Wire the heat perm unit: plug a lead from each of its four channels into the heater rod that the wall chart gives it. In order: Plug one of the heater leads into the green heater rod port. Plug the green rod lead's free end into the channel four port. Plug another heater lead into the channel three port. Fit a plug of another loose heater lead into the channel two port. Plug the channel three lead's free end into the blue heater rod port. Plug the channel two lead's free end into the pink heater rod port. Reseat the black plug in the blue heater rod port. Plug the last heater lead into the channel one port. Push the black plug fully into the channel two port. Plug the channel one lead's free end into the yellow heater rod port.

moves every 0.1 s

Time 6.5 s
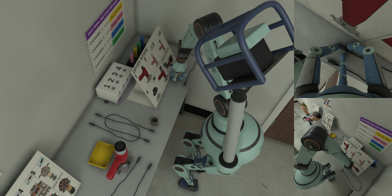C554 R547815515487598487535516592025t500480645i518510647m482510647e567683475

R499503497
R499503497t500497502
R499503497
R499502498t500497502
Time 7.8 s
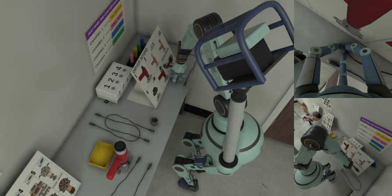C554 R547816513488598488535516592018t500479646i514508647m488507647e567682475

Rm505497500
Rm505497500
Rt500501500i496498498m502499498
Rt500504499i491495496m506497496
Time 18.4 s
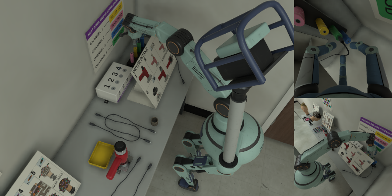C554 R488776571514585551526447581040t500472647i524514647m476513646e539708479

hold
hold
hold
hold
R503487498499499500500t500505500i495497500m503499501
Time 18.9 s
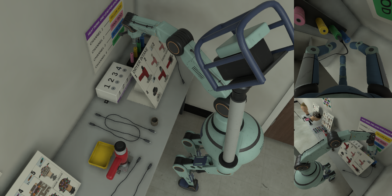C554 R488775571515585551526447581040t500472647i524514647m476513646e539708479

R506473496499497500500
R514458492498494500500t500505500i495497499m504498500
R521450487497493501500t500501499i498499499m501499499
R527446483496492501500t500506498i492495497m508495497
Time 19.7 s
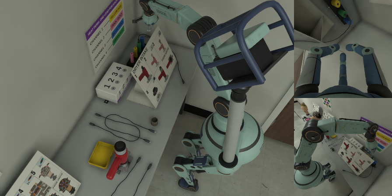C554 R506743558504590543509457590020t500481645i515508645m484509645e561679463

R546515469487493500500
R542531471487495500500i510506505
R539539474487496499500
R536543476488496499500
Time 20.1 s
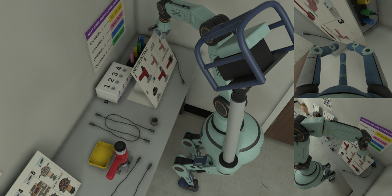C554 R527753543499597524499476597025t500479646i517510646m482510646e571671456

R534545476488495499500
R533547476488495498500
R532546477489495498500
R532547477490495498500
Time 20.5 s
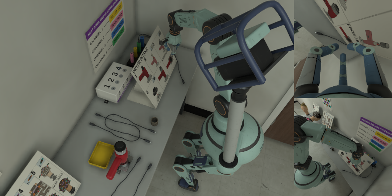C554 R541774532499600508492492599026t500479647i518511646m482511646e573671457

R531547478490495498500
R530548478490495498500
R529548479490494498500
R523543483491495499500
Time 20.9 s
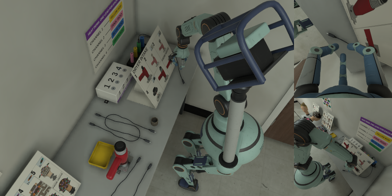C554 R554795522501600493483507598026t500479647i518511646m482511646e572675465

R517536488493496499500
R511528492496497498500
R506519495498498499500
R503512497
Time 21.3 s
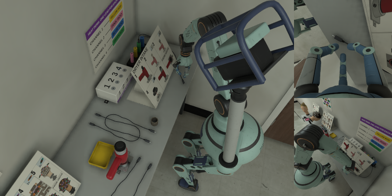C554 R559807518503599486479515597026t500479647i518511646m482511646e570679472

R501507499499500500500
hold
hold
R500500501
hold
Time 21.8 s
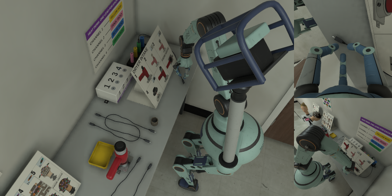C554 R560809517503599485479516596026t500479647i518511646m482511646e570680474

R500501499
R500507493500498500500
R499514489500497500500
R499513491
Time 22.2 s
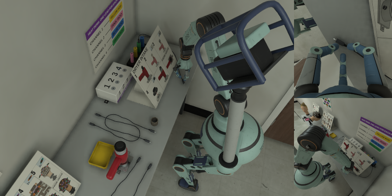C554 R560812515503599485477516596026t500479647i518511646m482511646e569681474

R500509495
R501507498
R501505500
R500504500
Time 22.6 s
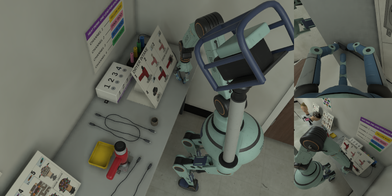C554 R560815514504599484476516596025t500480646i518511646m482511646e568682476

hold
Rt500498501
R500504499
R500504497
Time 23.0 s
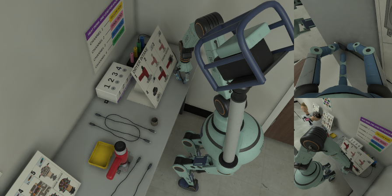C554 R560815514504599484476516596025t500480645i518511646m482511646e568682476

R500503497t500497502
R500503497
R501503497t500495503
Rt500495503
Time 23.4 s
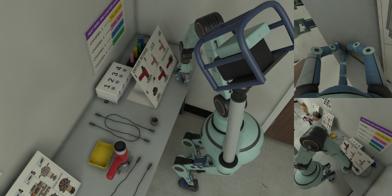C554 R560815513504599484476516596025t500481646i518511646m482511646e568682475

R500503499
Rt500496502
hold
Rt500498501i496498500m504498500
Rt500500501
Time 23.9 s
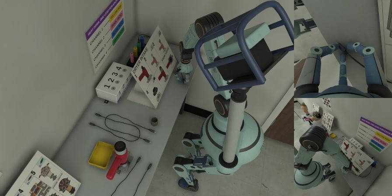C554 R560815512504599484476516596025t500479647i518510646m482510646e568682475

Rt500501500m504498500
Rt500500501i496498500m504497500
Rt500499500i496498500m504497500
Ri499499500
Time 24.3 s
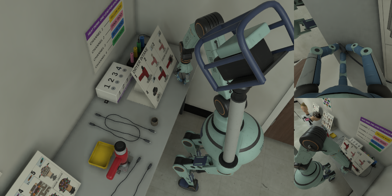C554 R560815512504599484476516596018t500480646i514508647m487507647e568682475

Ri501500500m504498500
Rm504498500
Rt500499501m504498500
Rt500501500i496498498m503499498
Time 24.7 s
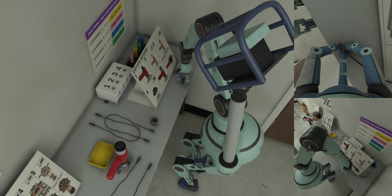C554 R560816512504599484476516596017t500480646i515508647m490506647e568682475

Rt500504499i491495496m506496496
hold
Ri493496497
R499500500t500504499m507496496
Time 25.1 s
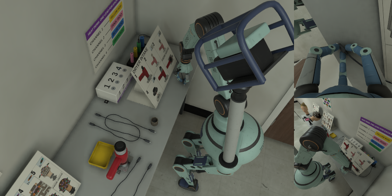C554 R560816512504599484476516596014t500480645i513508646m490505646e568682475

R500497499t500505498i492495496m508496495
R500493499
R500490498i493496496m507497496
R501486498t500502500i495498498m505499498
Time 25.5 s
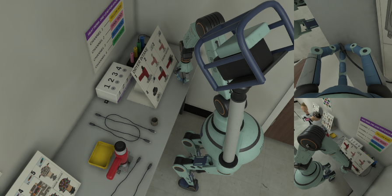C554 R560813511504599485476516596011t500482645i513506646m491503645e569680473

R501484498
R500486498
R500489499t500502499
R500492500
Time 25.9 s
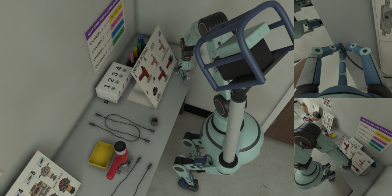C554 R560807511504599485476516596012t500482645i513507646m491504645e571677469

R500495500
R500498500
Rm505499498
hold
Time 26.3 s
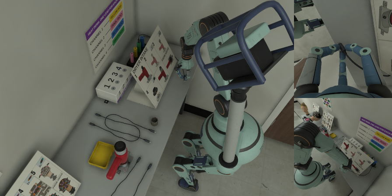C554 R560806511504599485476516596012t500482645i513507646m491504645e571676468

Rm505500498
R500498501t500503498i492496496m507498496
R498488505503502500500t500509496i486492492m513495492
R495475512506505501500t500513494i481490488m518492488
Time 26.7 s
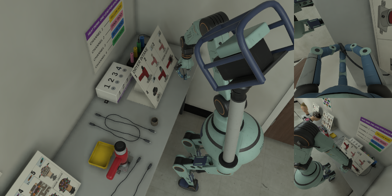C554 R560804512503599486477514596010t500483645i512506646m492503645e572675466

R491464526511510502500i481490488
R489459539516514502500
R490457547518515501500
R492457549518515501500t500512494i480489487m518492489
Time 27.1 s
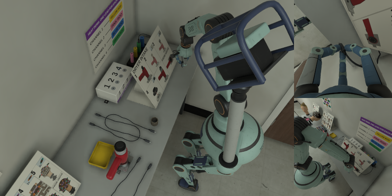C554 R557789525501600504493496600008t500485644i512506645m493503644e575671458

R497457547518514500500
R500455547519513499500t500514492i478488484m520491486
R500454546518511498500t500516491i475487482m523490483
R497455545518508497500t500517490i474486481m524489482
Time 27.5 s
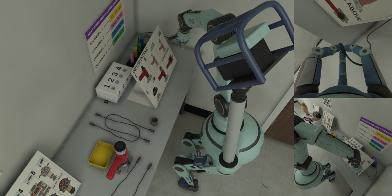C554 R556767549506594532514467593007t500485644i511506645m493503644e577669455

R487457543517505496500
R475461541517502496500
R461468537515499497500m524490483
R451475532513496498500
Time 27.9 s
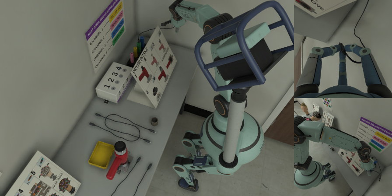C554 R547749567513584553516446582007t500485644i511506645m493502644e573672459

R443481526512493498500
R439486519511492498500
R436490512509492499500
R435492505507492499500
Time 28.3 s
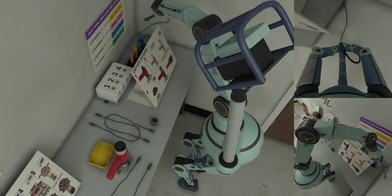C554 R521742577509574566506433574006t500486643i511506645m494502644e563679465

R436495494506492499500t500515492m523492484
R438497482505493500500
R445500468t500512493i477486483m521494486
R452503456500499500500t500510495i479487486m519496489
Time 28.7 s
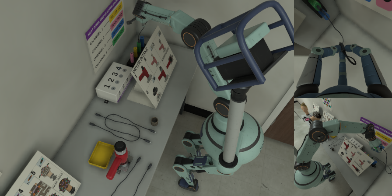C554 R494740570504570571499429570006t500486643i511506645m494502644e553685465

R462507448498501500500t500508496i482489488m517498491
R470512444496503500500
R476518442495506500500
R479525444494508500500t500511494i478487485m520496488
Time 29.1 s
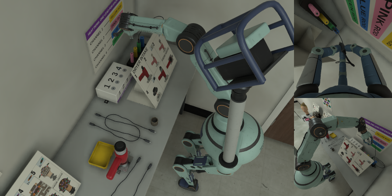C554 R480745547508573568503432573007t500486644i512506645m494502644e546685457

R480534447493509500500t500513493i476486482m522494485
R481541453493510500500t500515492i474484480m524493483
R483549461494511500500t500513493i476486482m522495485
R486553470495510500500t500508496i481488487m517498491
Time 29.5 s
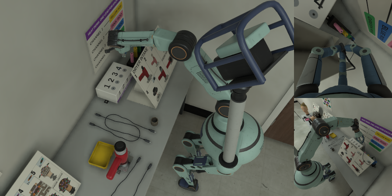C554 R472760528516578560512438577006t500486643i512506645m494502644e537692454

R490550480496508501500
R494543488497506501500m517498491
R497533493
R498524496500501500500
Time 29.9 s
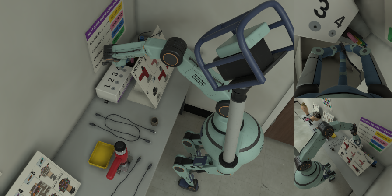C554 R468782519522581554522442578007t500486644i512506645m494503645e530701454

R499514499
R500508500
R501504500500500500500m518499490
R500502500
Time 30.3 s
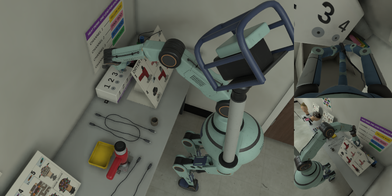C554 R468786519522581555522441578007t500486644i512506645m494503645e528702454

hold
hold
hold
R501501501496500501500
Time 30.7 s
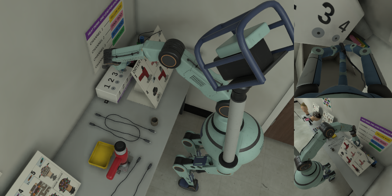C554 R468787519522581554522442578007t500486644i512506645m494503645e528703455

R501501501493500502500
R501502502492501502500i480488486m518499490
R500502502491500502500
R500502502491500502500
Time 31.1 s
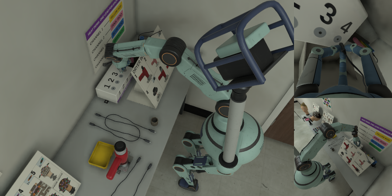C554 R468788519520587545524451584007t500486644i512506645m494503645e529703457

R500502501492500503500
R501504501495500502500
R500505500
R500506500
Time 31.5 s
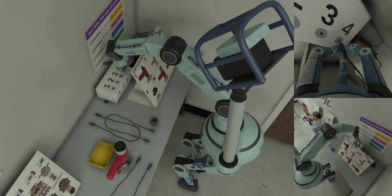C554 R468789519517591538525459588007t500486644i512506645m494503645e530703459

R500505500
R500504500i479488485
R500505500
R500506500
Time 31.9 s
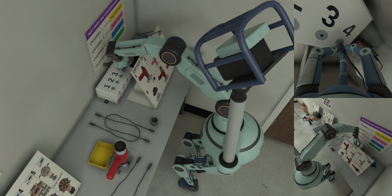C554 R468791519517591538525459588007t500486643i512507645m494504645e530703459

R500508501t500509496i476486483m520497488
R501510501t500511494i474484480m523495485
R501511501t500513493i472483477m525493482
R501512502t500512494m525493483
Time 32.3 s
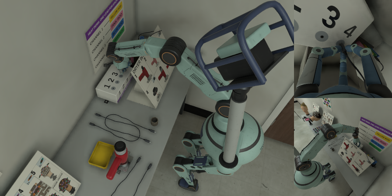C554 R468793519517591538525459588006t500488642i511508645m494505644e529704459

R501514502i473482479
R501514503t500513493i475483481m523485481
R501515503
hold
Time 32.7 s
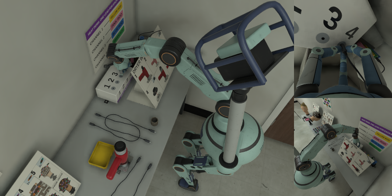C554 R468794519516591538525459588004t500488642i510509645m496504643e529704460

hold
R501511503
Ri482484484m518490485
R496502501i484484486
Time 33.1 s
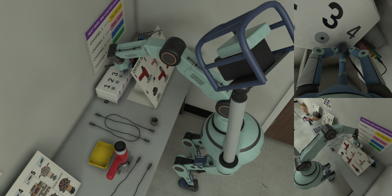C554 R470796520517591538525459588000t500490641i502508642m499499641e529705460

R496497500t500489506i507497505m492506506
R496494499i506496505
R496493499i505495504
Ri500494501
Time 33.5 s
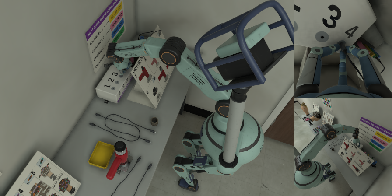C554 R469793519517591538525459588010t500481646i507508647m491504646e529704460

Rt500499501i498494499m500501500
Rt500509497i489489492m513493493
Rt500518491i479484482m523488484
Rt500523487i474481475m527485478
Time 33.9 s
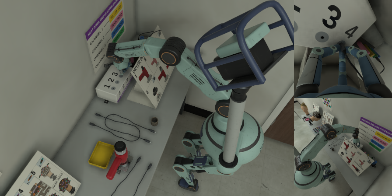C554 R469794519518591538525459588001t500485645i504507646m496499643e529704460

Rt500520489i475482477m524489481
Rt500511494i487489487m513496490
Rt500496500i508501499m494507501
Rt500486502i522508503m480515504
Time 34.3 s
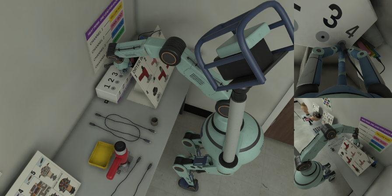C554 R469794519517591538525459588003t500485644i501509643m495498642e529704459

Rt500486503i523508504m479516505
Rt500488502i519507503m483513504
Rt500493502i511502502
Rt500493501i505499500
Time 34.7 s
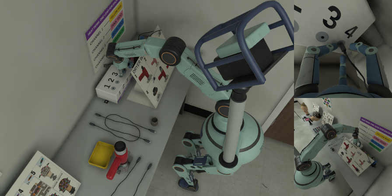C554 R468793519517591538525459588037t500475645i523515647m476513646e529704459

Rt500494502
Rt500493502
R500501499
R499499498t500493503
R499497496t500492503
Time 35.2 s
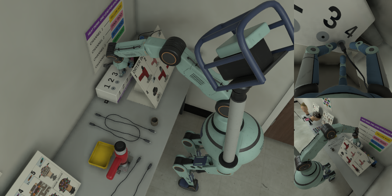C554 R468792519517591538525459588040t500472647i524514646m476514647e529704459

R498493495
R498488494
R497482493t500502499
R497477493t500504498
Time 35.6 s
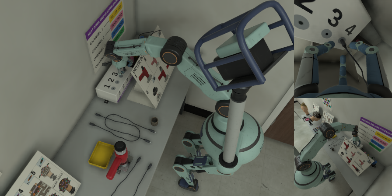C554 R467786516517591538525459588042t500468648i524514646m476514647e530702457

R498478495t500505498
R499483497t500503499
R499490499
hold
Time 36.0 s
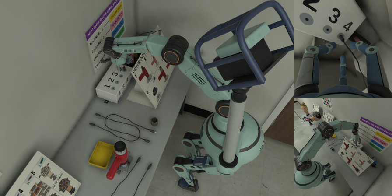C554 R467780515517591538525459588040t500472646i524514646m476514647e531699456

hold
hold
R499492496498491500500t500504500i496498500m504498500
R497483491496480501500
R494480482493468501500t500504500m504498500
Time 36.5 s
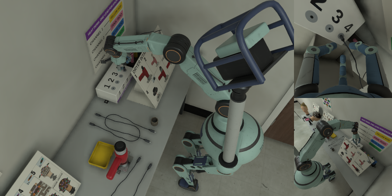C554 R466778514513592538516461590037t500474646i523513646m477513647e534695455

R490481475490459500500m502499500
R487485472489455498500t500508497i490494496m510494496
R487490471489454496500t500503500i498499500m502499500
R486494470490454495500t500508497i489494495m511494495
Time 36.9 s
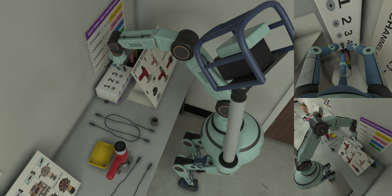C554 R460770501493597523452476584021t500481645i516509645m484509645e541688452

R486497469491452494500t500497502i503502502m498501502
R487502470494452493500t500498502m497502502
R488506470496451493500t500496502
R490511471497451494500m497502501
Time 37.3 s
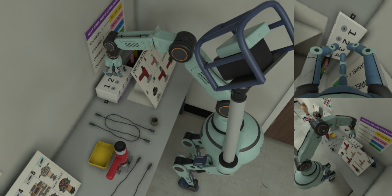C554 R454771487492599507406490532025t500479647i518510646m483510647e538690451

R491515471498451495500
R492518472499450495500
R492520473500450496500
R492521474501450497500
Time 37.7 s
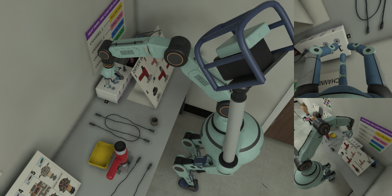C554 R450778474496600501409497459026t500478647i518511646m482511647e532694448

R492522475502451497500
R490522476502450498500
R489522476502450498500
R489520476503450498500
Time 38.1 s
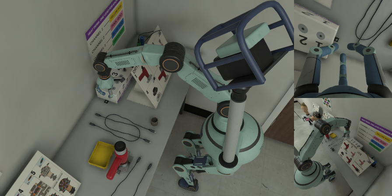C554 R446788464499600502461501408026t500478647i518511646m482511647e527700444

R488519477504450499500
R488518478504451500500
R487519477504450501500
R487520478504450502500
